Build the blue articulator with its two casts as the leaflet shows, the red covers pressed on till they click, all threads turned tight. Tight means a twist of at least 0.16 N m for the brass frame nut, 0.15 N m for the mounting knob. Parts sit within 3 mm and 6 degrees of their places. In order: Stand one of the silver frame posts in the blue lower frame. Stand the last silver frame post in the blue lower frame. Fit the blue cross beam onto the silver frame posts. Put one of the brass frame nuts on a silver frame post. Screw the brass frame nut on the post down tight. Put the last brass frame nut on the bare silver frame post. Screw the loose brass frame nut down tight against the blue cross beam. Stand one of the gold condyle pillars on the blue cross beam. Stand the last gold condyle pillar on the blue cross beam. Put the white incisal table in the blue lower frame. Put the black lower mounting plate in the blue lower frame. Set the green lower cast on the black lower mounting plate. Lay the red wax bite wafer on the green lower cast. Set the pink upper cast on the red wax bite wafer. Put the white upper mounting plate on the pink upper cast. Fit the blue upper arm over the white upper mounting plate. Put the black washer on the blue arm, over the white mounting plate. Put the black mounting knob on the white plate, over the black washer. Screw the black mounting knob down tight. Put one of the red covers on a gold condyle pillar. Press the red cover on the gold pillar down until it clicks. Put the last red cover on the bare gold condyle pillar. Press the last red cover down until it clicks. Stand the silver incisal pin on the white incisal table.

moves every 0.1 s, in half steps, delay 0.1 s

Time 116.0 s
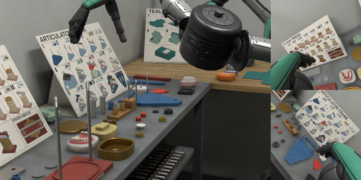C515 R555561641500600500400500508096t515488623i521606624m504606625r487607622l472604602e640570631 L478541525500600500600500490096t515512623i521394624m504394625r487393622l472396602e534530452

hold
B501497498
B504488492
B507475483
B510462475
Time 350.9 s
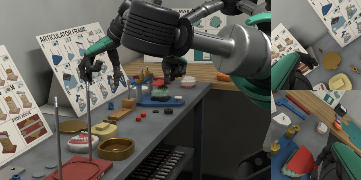C515 R530601634500600500541500591003t518533607i518558608m507545563r490542556l478541551e587527654 L476576556500600500592500461073t515497625i524409626m506409625r490460566l478461560e507527460

hold
hold
hold
hold
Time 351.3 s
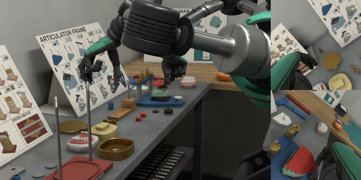C515 R530601634500600500541500591003t518533607i518558608m507545563r490542556l478541551e587528654 L476576556500600500592500461073t515497625i524409626m506409625r490460566l478461560e507527460

Rt501519488
hold
hold
R504504502495492508500
R506508502491484511500
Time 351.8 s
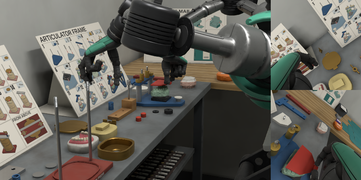C515 R530601634500600500540500592003t518533607i518558608m507545563r490542556l478541551e588528655 L476576556500600500592500461073t515497625i524409626m506409625r490460566l478461560e507527460

R506506502493486509500
hold
hold
hold
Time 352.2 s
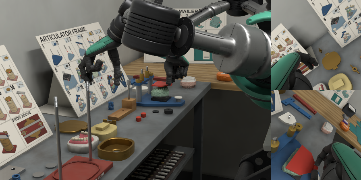C515 R531602634494600496533506594003t518533607i518558608m507545563r490542556l478541551e592529657 L476576556500600500592500461073t515497625i524409626m506409625r490460566l478461560e507527460

hold
R500500500
hold
hold
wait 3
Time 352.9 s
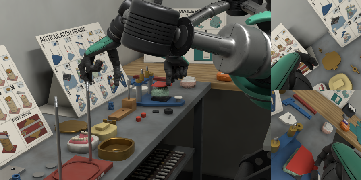C515 R531602634494600496533506594003t518533607i518558608m507545563r490542556l478541551e592529657 L476576556500600500592500461073t515497625i524409626m506409625r490460566l478461560e507527460

R502500502
hold
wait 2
R500500500498502502500
R500502502496506504500
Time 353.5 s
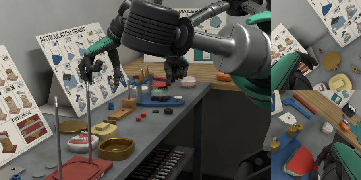C515 R531602634494600495533506594003t518533607i518558608m507545563r490542556l478541551e593529657 L476576556500600500592500461073t515497625i524409626m506409625r490460566l478461560e507527460

R502506502
R502510500
R500510498
R500508498
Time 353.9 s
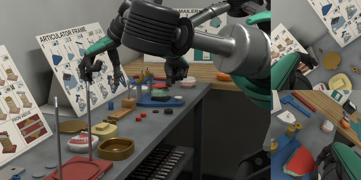C515 R531604635493600494535508593003t518533607i518558608m507545563r490542556l478541551e593530657 L476576556500600500592500461073t515497625i524409626m506409625r490460566l478461560e507527460

R500504500
hold
hold
Rt500510495i502490494
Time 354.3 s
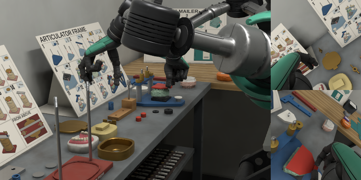C515 R531605635493600494535508593003t518533607i518558608m507545563r490542556l478541551e593530657 L476576556500600500592500461073t515497625i524409626m506409625r490460566l478461560e507527460

Rt501500500i500499500
Rt500499500i500501500
Rt500498500i500502500
Rt500497500i500503500
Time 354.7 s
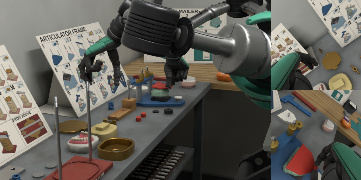C515 R531605635493600494535508593004t518533607i518558608m507545563r490542556l478541551e593530657 L476576556500600500592500461073t515497625i524409626m506409625r490460566l478461560e507527460

Rt500497500i500503500
Rt500495501i499506500m500499504r500500503l500500502
Rt499498500m500499506r500499504l500499503
Ri499504499m500500506r500497504l501498506
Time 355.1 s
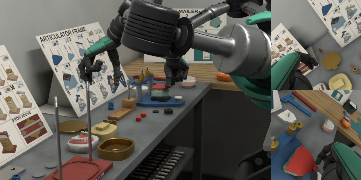C515 R531605635493600494535508593011t518528607i518563608m507544565r490542558l478541552e593530657 L476576556500600500592500461073t515497625i524409626m506409625r490460566l478461560e507527460

Rm500500506r500499505
Rt500500499m500500505r500499505l500500503
Rm500499504r500500504l500500502
R500490500l500500502
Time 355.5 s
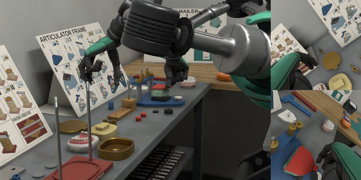C515 R531605635493600494535508593012t517528606i517566608m507544573r490540564l478540557e593530657 L476576556500600500592500461073t515497625i524409626m506409625r490460566l478461560e507527460

R500474500r500500502
R500462500m500500501r500500501
R502458500
R502466500
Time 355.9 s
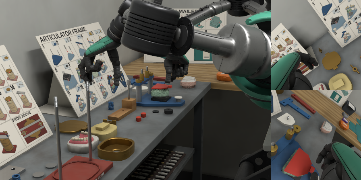C515 R531598635493600494535508593012t517528606i517566608m507543574r490540566l478539559e595529657 L476576556500600500592500461073t515497625i524409626m506409625r490460566l478461560e507527460

R500482498
hold
hold
hold
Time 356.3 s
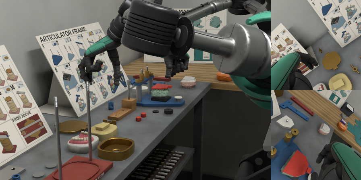C515 R531596635493600494535508593012t517528606i517566608m507543574r490540566l478540559e595528657 L476576556500600500592500461073t515497625i524409626m506409625r490460566l478461560e507527460

Rt500500502i500501503m500500501
Rt501494509i499509511m499501510
Rt500480517i502523517m498514535
Rt499468516i502533513m499537547
Rt500469508i505528505m501558538
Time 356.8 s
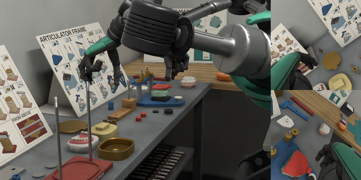C515 R531596635493600494535508593048t518510623i518590625m505555609r490540566l478540559e595528657 L476576556500600500592500461073t515497625i524409626m506409625r490460566l478461560e507527460

Rt498479500i506515500m502544517
Rt498490498i505506499m501527502
Rm500512500
Rm500507500
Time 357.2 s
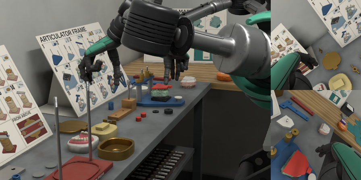C515 R531596635493600494535508593096t515488623i524606624m506603625r490540566l478540559e595528657 L476576556500600500592500461073t515497625i524409626m506409625r490460566l478461560e507527460

hold
R505498510i500499500e510494501
R512496529t500508502i499495501m500496500r500500499
R522494552500500498500t500502501i500498501m500498500r500500501
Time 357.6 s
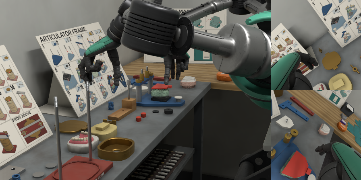C515 R532596637493600494535508593096t515489623i524604625m506605626r490540566l478540559e597528658 L476576556500600500592500461073t515497625i524409626m506409625r490460566l478461560e507526460

R530496571502500496500t500508502i500495502m500495500r500501500
R535498585504500496500t500499500i500500501m500499500r500500501
R537500589504498496500
R539504590
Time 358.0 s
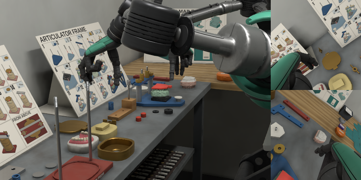C515 R538595654495600496535506594094t515492624i524601626m506602626r490540566l478540559e610533661 L476576556500600500592500461073t515497625i524409626m506409625r490460566l478461560e507526460

R539506590504498496500
R536506591504498496500
R536506591504498496500
R537506589504500496500
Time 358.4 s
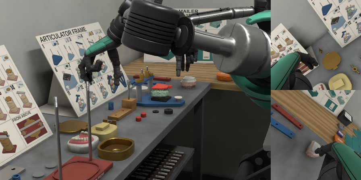C515 R546597673497600497533504594095t515491624i523601626m506602626r490540567l478540559e623540661 L476576556500600500592500461073t515497625i524409626m506409625r490460566l478461560e507526460

R537506587504500496500
R533506579504498496500
R527504564
R517502542
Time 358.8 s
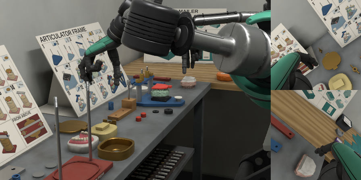C515 R553598689500600499532501595095t515492624i523601626m506602626r490540567l478540559e630544660 L476576556500600500592500461073t515497625i524409626m506409625r490460566l478461560e507526460

R506500519
R502500504
hold
hold
hold
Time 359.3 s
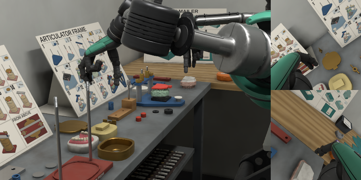C515 R554598692500600500532501595095t515492624i523601626m506602626r490540567l478540559e630544660 L476576556500600500592500461073t515497625i524409626m506409625r490460566l478461560e507526460

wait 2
R496518500t500505500i500498499m500496499
R494536499498502500500i500498499
R496544500t500504500i500499499m500496500
R498538500t500504500m500494501
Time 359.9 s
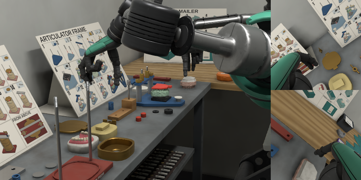C515 R553604692500600499533501594085t515497624i523595627m506598625r490540567l478540559e629544661 L476576556500600500592500461073t515497625i524409626m506409625r490460566l478461560e507526460

R500536500t500505500i501504498m500494500
R500534500i501506498m500495500
R500526500t500504500i501509498m500495500
R502518500t500505500m500495500
